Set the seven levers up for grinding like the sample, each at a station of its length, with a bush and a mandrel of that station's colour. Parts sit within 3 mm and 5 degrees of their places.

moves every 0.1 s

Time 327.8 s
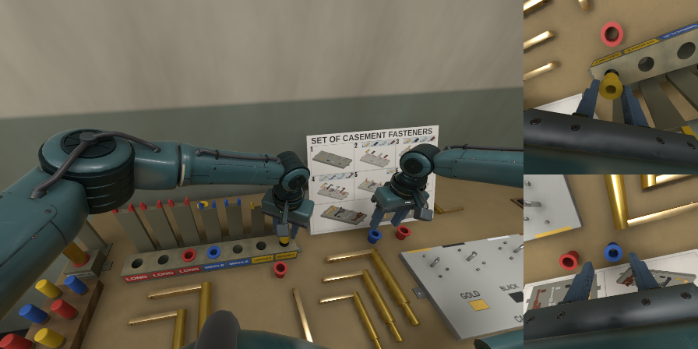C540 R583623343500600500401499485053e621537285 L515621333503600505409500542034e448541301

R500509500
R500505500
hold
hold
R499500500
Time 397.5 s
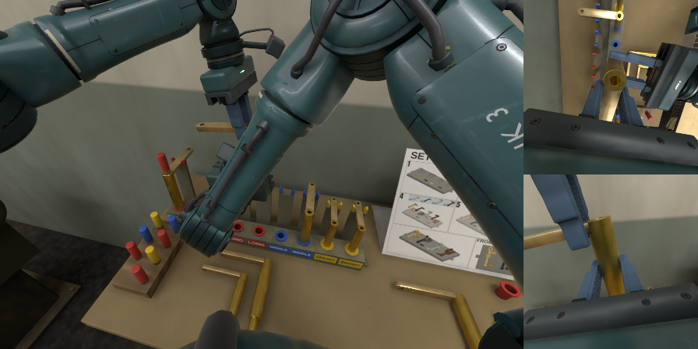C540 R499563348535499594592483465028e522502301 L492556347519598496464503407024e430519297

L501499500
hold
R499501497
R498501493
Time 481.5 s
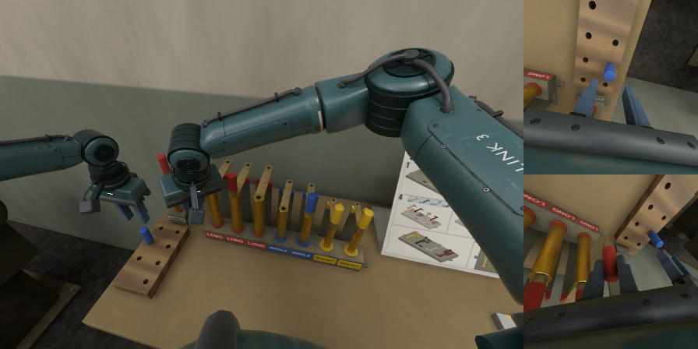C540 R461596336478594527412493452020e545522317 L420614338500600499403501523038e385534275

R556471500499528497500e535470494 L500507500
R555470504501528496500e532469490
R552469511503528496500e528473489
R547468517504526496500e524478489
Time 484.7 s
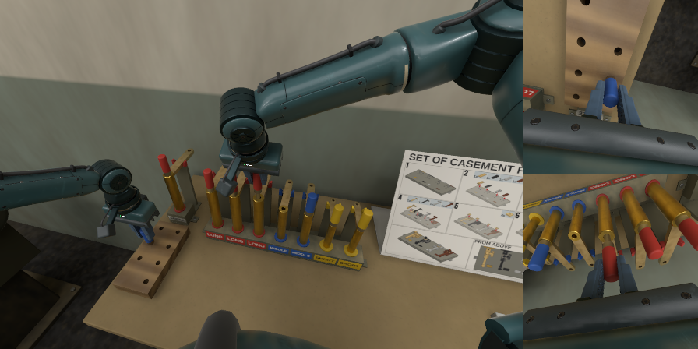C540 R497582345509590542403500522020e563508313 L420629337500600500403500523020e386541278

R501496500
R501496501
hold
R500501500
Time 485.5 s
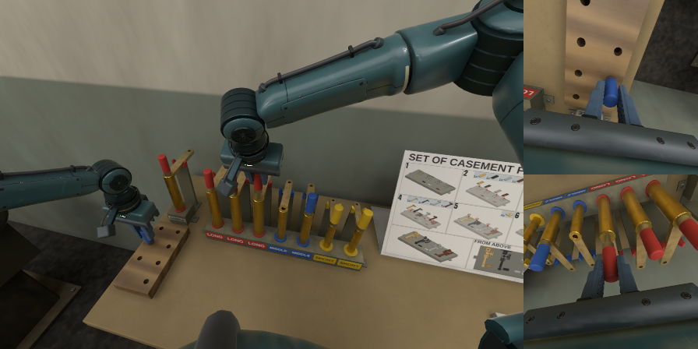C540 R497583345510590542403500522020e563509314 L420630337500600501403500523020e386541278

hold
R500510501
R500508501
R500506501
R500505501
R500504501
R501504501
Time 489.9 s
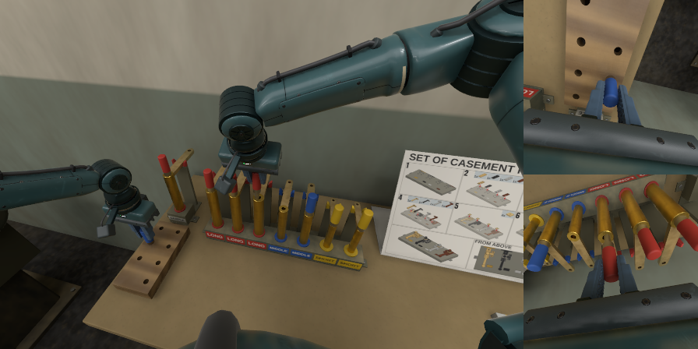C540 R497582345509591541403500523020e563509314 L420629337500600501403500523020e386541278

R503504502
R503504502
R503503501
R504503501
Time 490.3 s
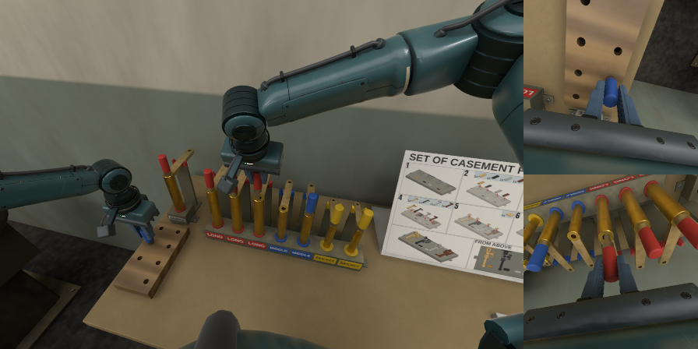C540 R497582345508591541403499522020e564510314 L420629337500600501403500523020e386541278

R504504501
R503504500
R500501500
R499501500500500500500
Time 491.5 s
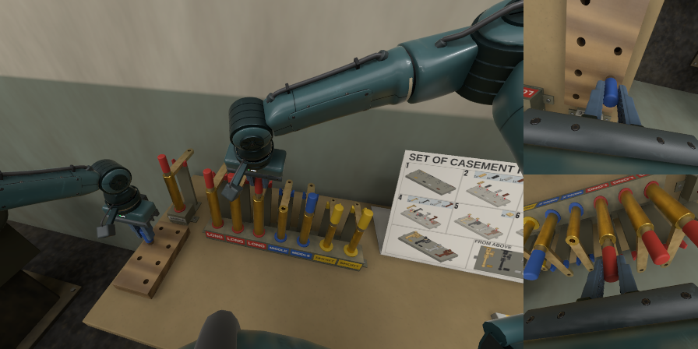C540 R498586346505590543403495522020e565512314 L420629337500600501403500523020e386541278

R499506501
hold
R499505501
R499504500
R500504500499499500500
hold
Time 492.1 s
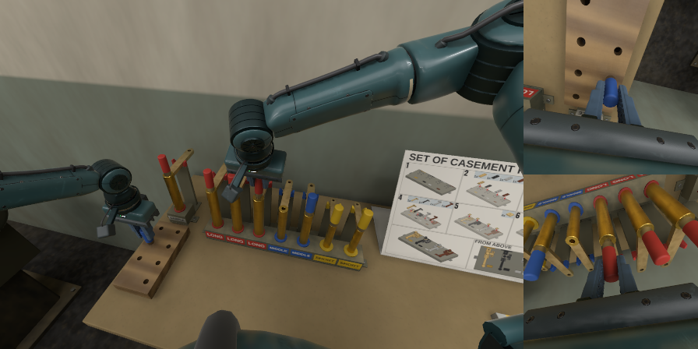C540 R498587345505590543402496521020e566512314 L420629336500600500403500523020e386541278

R499498501501501500500
hold
hold
hold
hold
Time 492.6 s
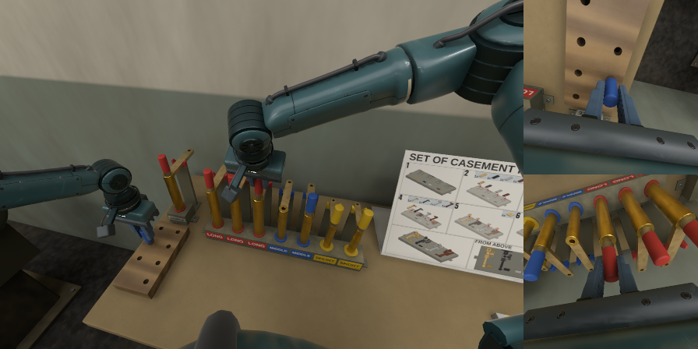C540 R498586345506590543403496522020e565511314 L420629336500600500403500523020e386541278

R500503500
R500507500500500501515 L500500500
R500508501 L500497500
R500505501 L500491501
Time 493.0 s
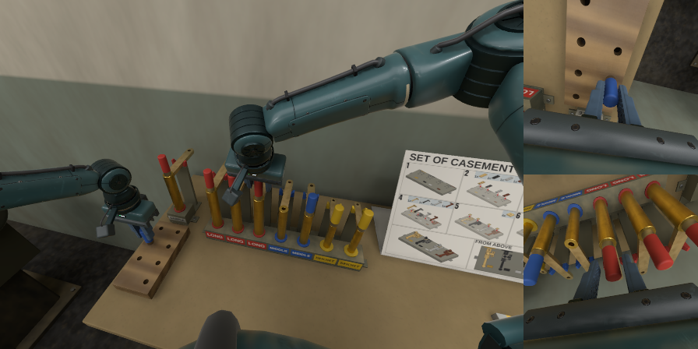C540 R498588345505590543403495522034e565513314 L420629336500600500403500523020e386541277

L500481501
L501473500
L505466505500501500500
R500499500 L513462510499503500500
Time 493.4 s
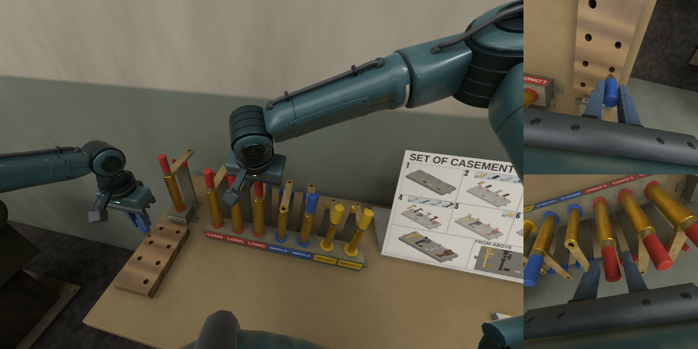C540 R498588345505590543403495522035e565513314 L422616338500600500403500524020e385537276

R501496500 L529462512498505500500e517482515
R501491500 L544463510498506501500e525481521
R501482500 L553463503498505501500e527480520
R501475500 L557462496499503500500e526481517
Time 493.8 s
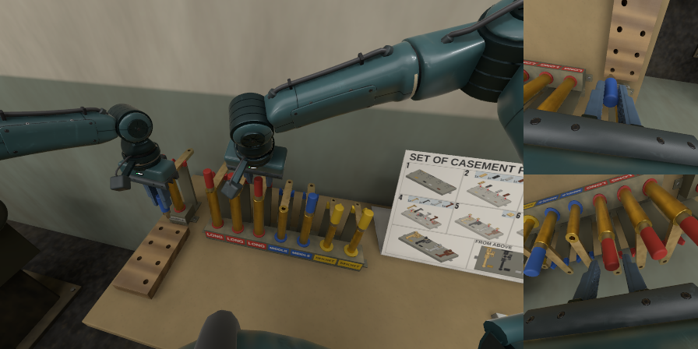C540 R498584345505590543403495522035e566511313 L438602341499600498405500531020e394528283

R505473496498500500500 L557463490e526479514
R513474492496500501535 L558463488499501499500
R529475482493501502500 L558464488
R543477473490501502500 L560466489500500500500
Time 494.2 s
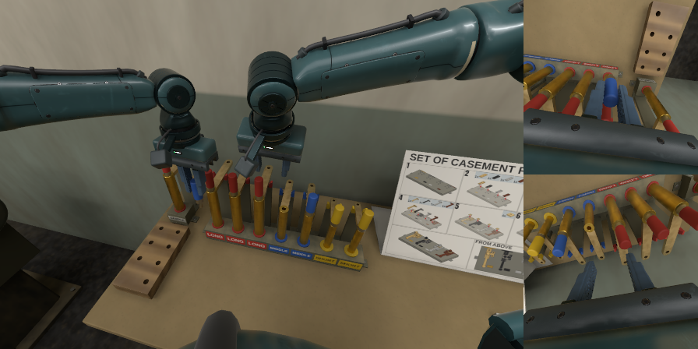C540 R505573341504593538403495523046e576506309 L463586337499600497405500532020e407520290

R553480466488501502500e557498474 L562469491501498500500e541482513
R557483462486501502500e560504469 L563474493e546484512
R558486460484500502500e559512466 L565484498501497499500e552491512
R557488460483500502500e555518464 L566495504501496499500e557499511
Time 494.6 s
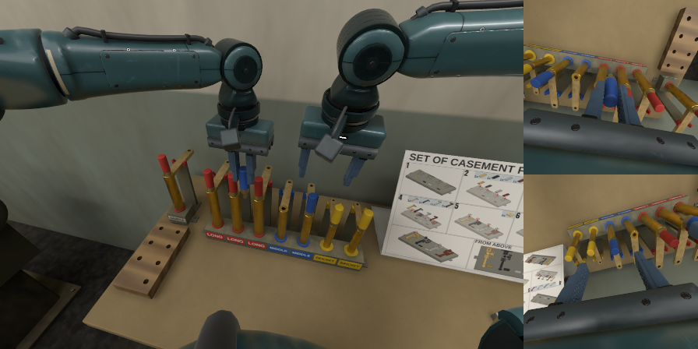C540 R531564324500599516403496524070e601508297 L494575334499600498404500528020e427514295

R553490463485500501500e546520465 L560509511502495499500e556509510
R546492467487499500500e536519468 L550520515502496499500e550517507
R532494476491499500500 L531525512502497499500e533518505
R519497485 L514523508e515515503
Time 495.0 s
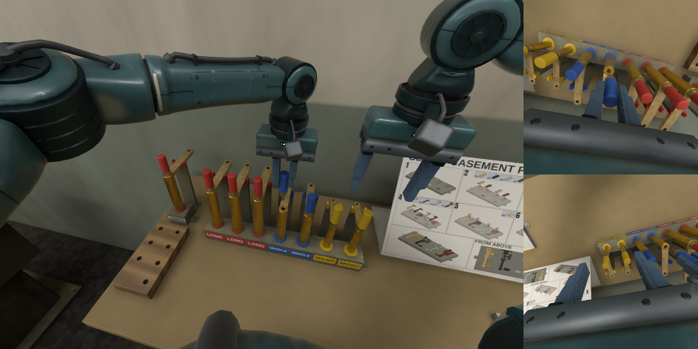C540 R548561312498600501403498524070e617516283 L512583339500600500403500523020e448520298

R508499493 L503518505e504510502
L499512502e500505501
R501500500 L499506500
hold
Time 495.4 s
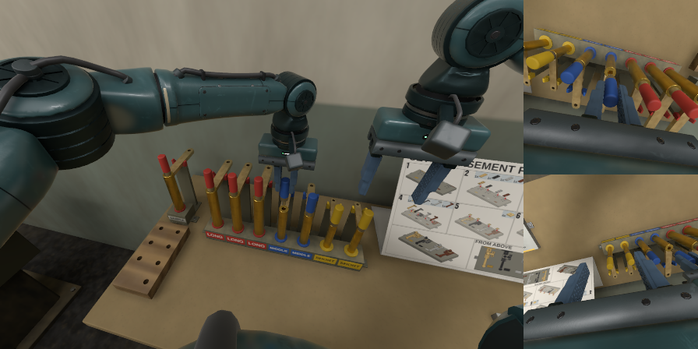C540 R550561310499600500403499524070e619518281 L513588339500600501403500523020e449522299

hold
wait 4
L499500501
hold
hold
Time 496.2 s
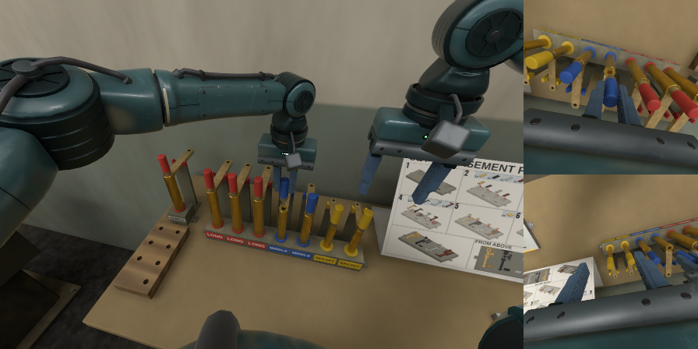C540 R550561310499600500403499524070e619518281 L512588340500600501403500523020e449523299

hold
L501502498
L502505497
L501507498
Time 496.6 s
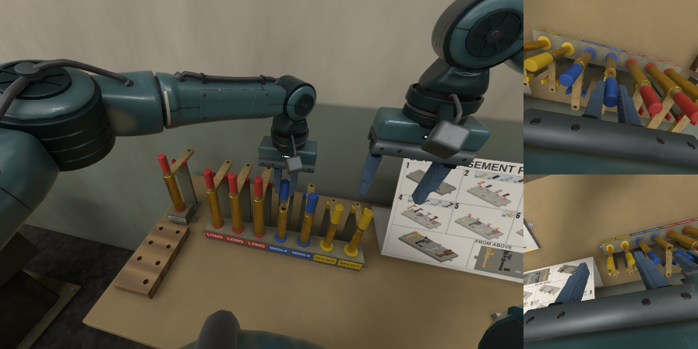C540 R550561310499600500403499524070e619518281 L513589339500600501403500523020e449523299

L501507500
L500507501
L500507502
L500507501
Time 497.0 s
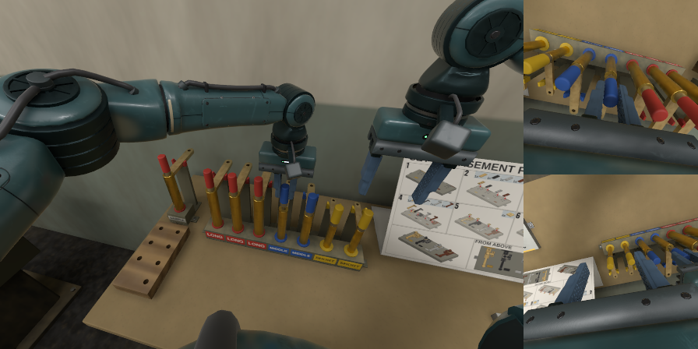C540 R550561310499600500403499524070e619518281 L513593339500600500403500523020e449525300

L500508500
hold
L500502500
hold
hold
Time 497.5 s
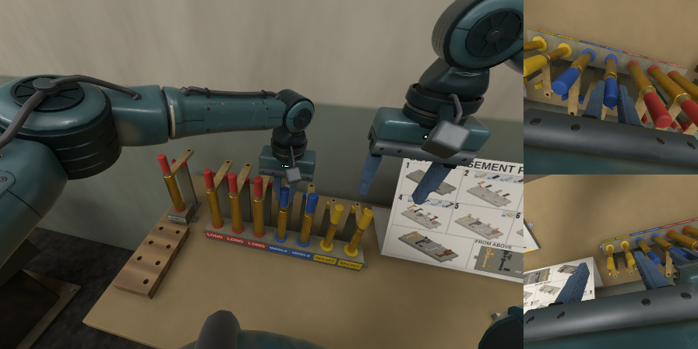C540 R550561310499600500403499524070e619518281 L513595339500600501403500523020e449526300

L500504500
L500508500500500500515
L500506500
L500502500
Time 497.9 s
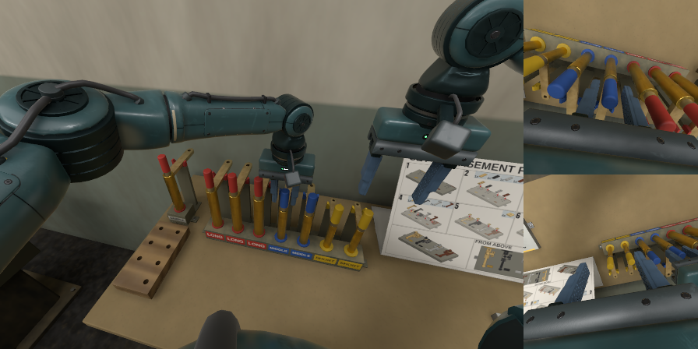C540 R550561310499600500403499524070e619518281 L513597339500600501403500523035e449528300

hold
L500500500
L500496500
L500491500
L500482500
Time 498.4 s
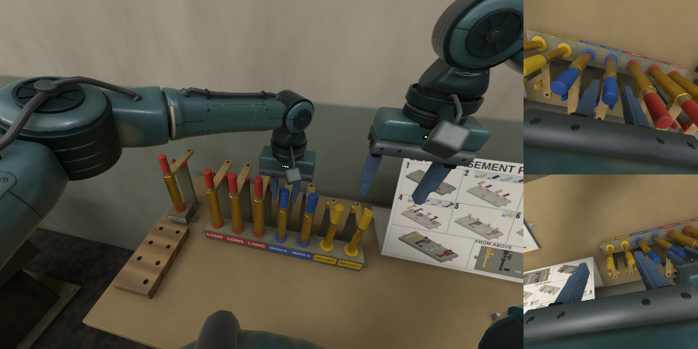C540 R550561310499600500403499524070e619518281 L513594339500600501403500523035e449527300

L499474500e499485497
L496466499e495479495
L490464496499500500535
L476471492499500499500
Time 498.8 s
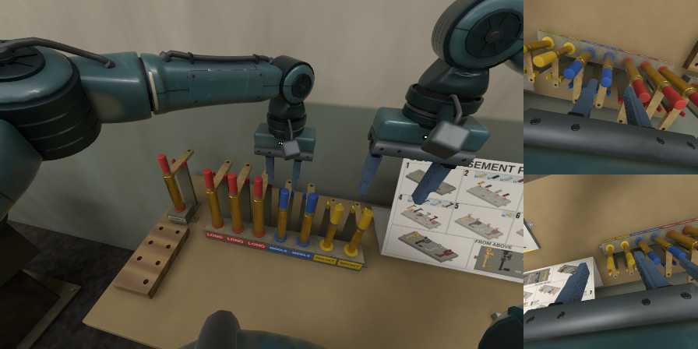C540 R550561310499600500403499524070e619518281 L510580338501600500403501523045e447519298

L461481488499500499500
L447493485499500499500e444490492
L438502481e436493486
L434509479499500500500e436497481
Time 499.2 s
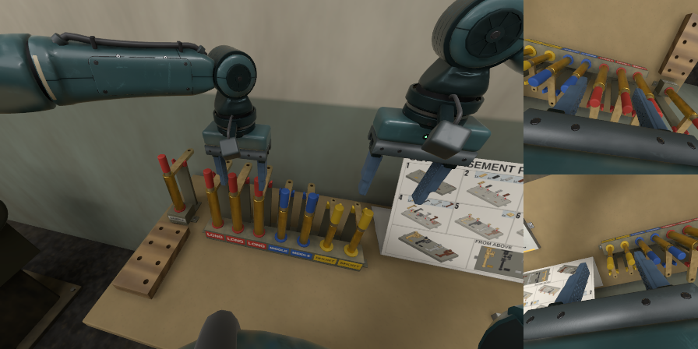C540 R550561310499600500403499524070e619518281 L486578331502600500403502523070e424514295

L435514478499500501500e440500477
L442517478500500502500
L451517479
L465514485500500501500
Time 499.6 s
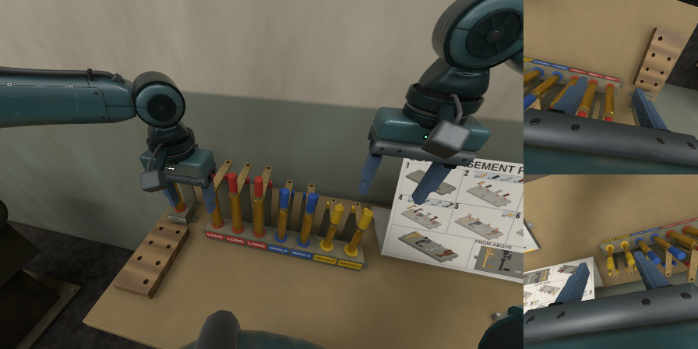C540 R550561310499600500403499524070e619518281 L463584322501600500403501523070e401516284

L479509491
L491504496
hold
hold
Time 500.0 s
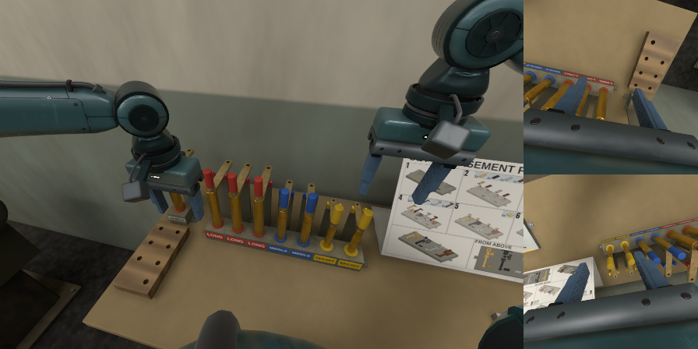C540 R550561310499600500403499524070e619518281 L459586320500600500403500523070e396517281

L500500500
hold
hold
hold
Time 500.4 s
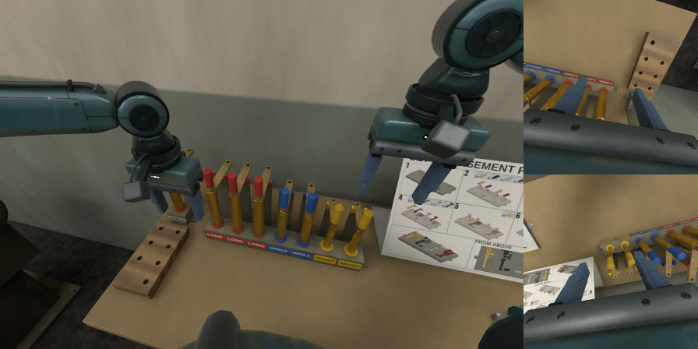C540 R550561310499600500403499524070e619518281 L459586320500600500403500523070e396517281

hold
hold
hold
hold
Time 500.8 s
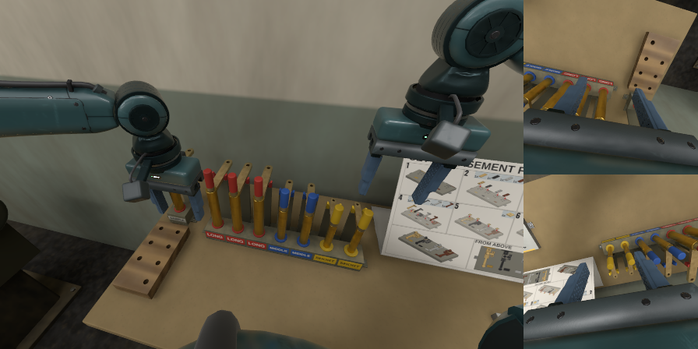C540 R550561310499600500403499524070e619518281 L459586320500600500403500523070e396517281

done
